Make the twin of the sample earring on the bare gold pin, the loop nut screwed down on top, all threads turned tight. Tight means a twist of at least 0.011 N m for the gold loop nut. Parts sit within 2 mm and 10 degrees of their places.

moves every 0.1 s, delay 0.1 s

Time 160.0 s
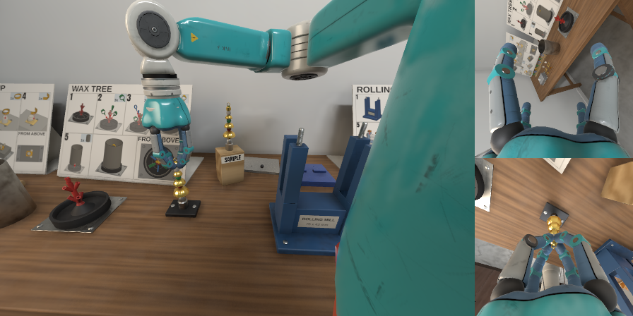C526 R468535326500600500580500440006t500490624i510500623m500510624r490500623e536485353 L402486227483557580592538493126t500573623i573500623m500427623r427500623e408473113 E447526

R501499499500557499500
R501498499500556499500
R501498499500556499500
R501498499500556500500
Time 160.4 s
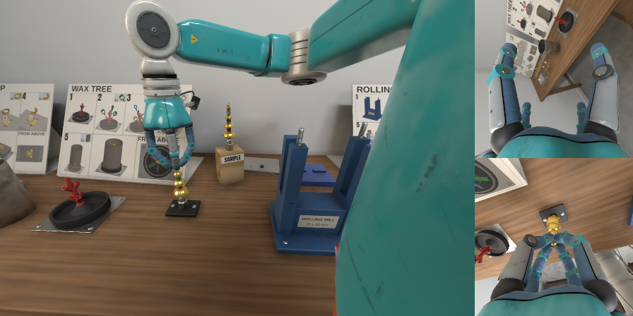C526 R468535326500600500520500402006t500490624i510500623m500510624r490500623e536488353 L401486227483557580592538493126t500573623i573500623m500427623r427500623e408473113 E447526

R501499499500557500500
R500499499500557500500
R500499500500553499500t500509495i490499494m500487493r512499494
R500498500500534499500t500503498i497500498m500496498r504500498
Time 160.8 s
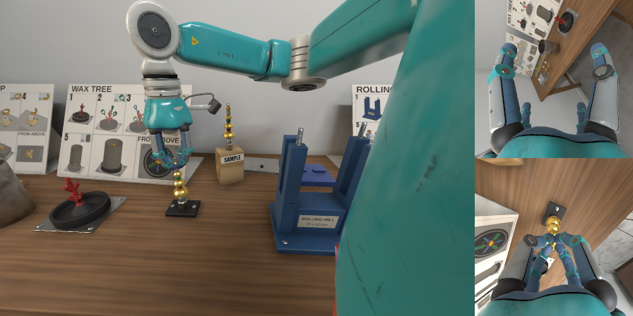C526 R468535326500600500435500424006t500490624i509500623m500510624r488500623e536491352 L401486227483557580592538493126t500573623i573500623m500427623r427500623e407473113 E447526

R500499500500513500500t500499500i501500500m500501500r499500500
Rt500498500i502500500m500502500r498500500
Rt500497500i503500500m500503500r497500500
Rt500496500i504500500m500504500r496500500
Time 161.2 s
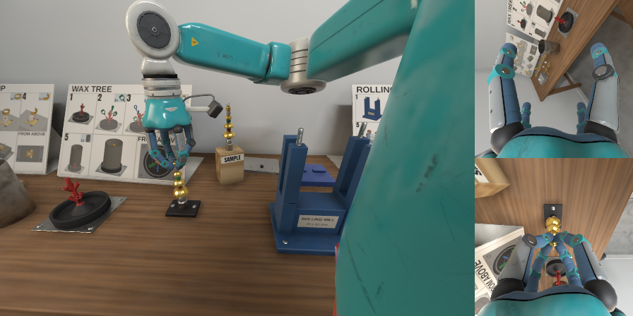C526 R468535326500600500426500432011t500488624i511500623m500513624r486500624e536491352 L401486227483557580592538493126t500573623i573500623m500427623r427500623e407473113 E447526

Rt500492500i508500500m500507499r494500500
Rt500494500m500505499r497500500
Rt500496499i505500500
Rt500499499i502500500
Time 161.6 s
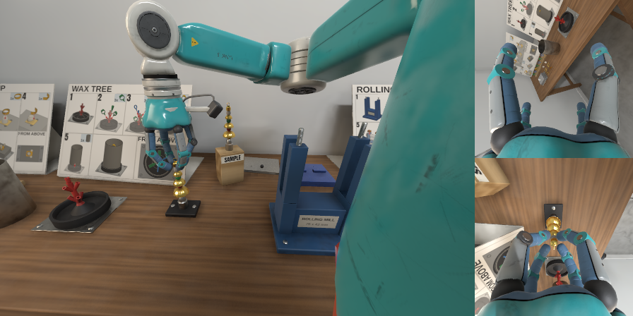C526 R468535326500600500426500432023t500482624i517500623m500518623r482500624e536491352 L402486227483557580592538493126t500573623i573500623m500427623r427500623e408473113 E447526

hold
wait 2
R500492500t500492500i509500500m500508500r491500500
R500484500t500489500i511500500m500511500r489500500
R500476499
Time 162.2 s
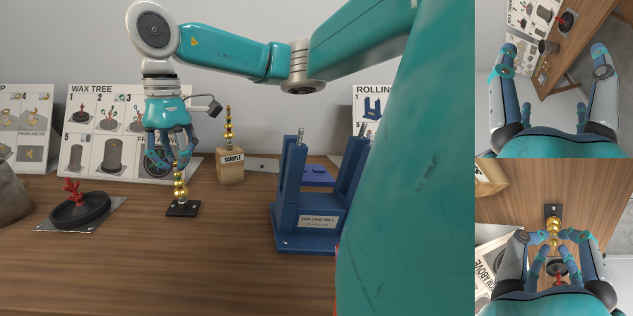C526 R468533326500600500426500432030t500478623i521500623m500521623r479500624e536490352 L402486227483557580592538493126t500573623i573500623m500427623r427500623e408473113 E447526

R501470499501499501500t500495500m500506500
R503465498504494505500e504474506
R506462496506490508500e509469507
R511461493507489509500
